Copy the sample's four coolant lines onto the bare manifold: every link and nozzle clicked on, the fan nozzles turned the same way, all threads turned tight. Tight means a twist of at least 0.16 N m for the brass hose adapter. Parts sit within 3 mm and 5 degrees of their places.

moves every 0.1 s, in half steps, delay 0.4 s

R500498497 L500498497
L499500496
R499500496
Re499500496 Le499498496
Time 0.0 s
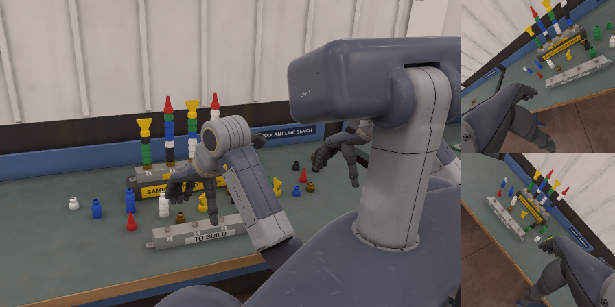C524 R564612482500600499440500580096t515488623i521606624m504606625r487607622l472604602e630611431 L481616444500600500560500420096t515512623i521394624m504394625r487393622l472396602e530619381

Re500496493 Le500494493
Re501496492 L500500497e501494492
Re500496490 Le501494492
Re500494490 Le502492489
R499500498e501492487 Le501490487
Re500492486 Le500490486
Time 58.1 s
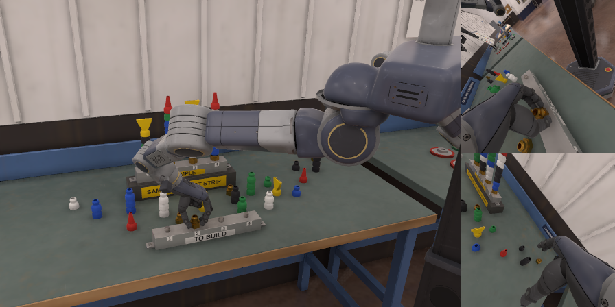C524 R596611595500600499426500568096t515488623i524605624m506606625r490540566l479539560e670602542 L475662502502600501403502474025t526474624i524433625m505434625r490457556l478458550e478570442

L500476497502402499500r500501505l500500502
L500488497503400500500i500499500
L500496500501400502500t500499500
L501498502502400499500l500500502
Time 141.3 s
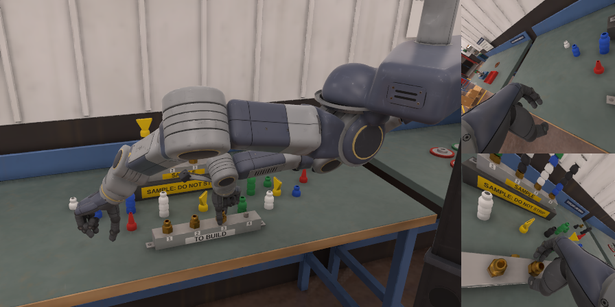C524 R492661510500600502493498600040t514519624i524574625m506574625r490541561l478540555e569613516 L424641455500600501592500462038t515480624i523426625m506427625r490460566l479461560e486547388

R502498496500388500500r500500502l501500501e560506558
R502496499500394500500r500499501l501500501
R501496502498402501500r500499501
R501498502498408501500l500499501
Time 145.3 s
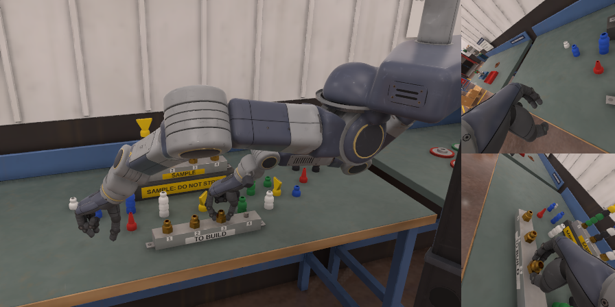C524 R493661509498600500409499541021t514528624i524564625m506563625r490540558l479540552e587622530 L425641455500600500592500462038t515480624i523426625m506427625r490460566l479461560e486547388

R501498502502604499500e418438428
R503496500502592499500i499492497m500492496r500502499
R503496500502574499500
R503496500500548500500
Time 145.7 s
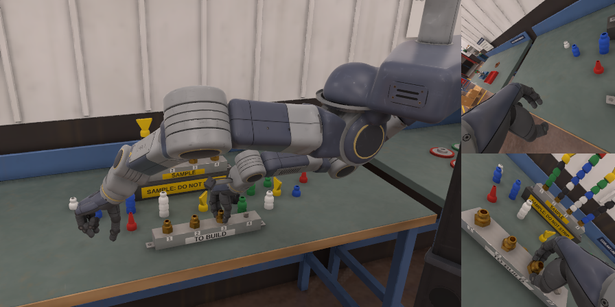C524 R493661509499600501468498595021t514527624i523563625m506562625r490541557l478541551e571615515 L425641455500600500592500462038t515480624i523426625m506427625r490460566l479461560e486547388

R504496499500522500500t507521494
hold
hold
hold
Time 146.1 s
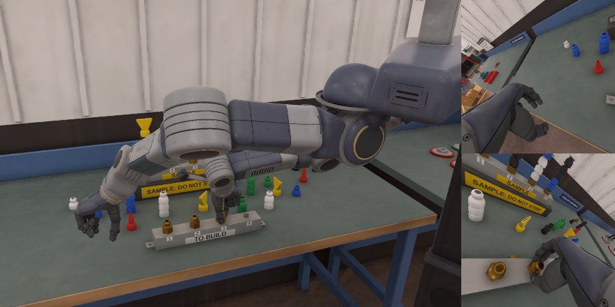C524 R493661509500600502529498596021t512527624i524563625m506563625r490543556l478542551e559604504 L424641455500600500592500462038t515480624i523426625m506427625r490460566l479461560e486547388

Rt503510498i499495499m500495499
R501496502500498500500t499500500i500499500m500499500
Rt500498500i500501500m500502500
R503498500502496499500t500497500i500503500m500503500
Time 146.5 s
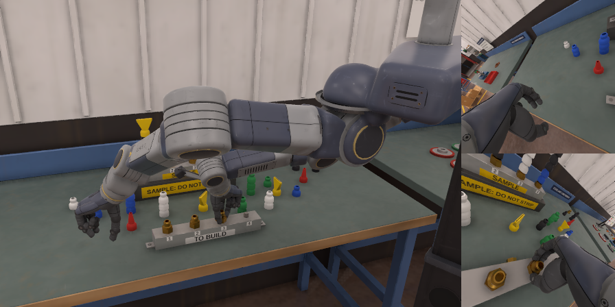C524 R493661509500600501535499594021t514527624i524563625m506563625r490543556l478542551e558603503 L424641455500600500592500462038t515480624i523426625m506427625r490460566l479461560e486547388

R503498500502492499500t501497500i500504500m500504500
R504498499500482500500t501494500i500508500m500509500r500499502l500499501
R504498499500458500500t502495500i500507500m500510499r500497503l500499503
R504498502500432500500t501497500m500506499r500499505l500499503
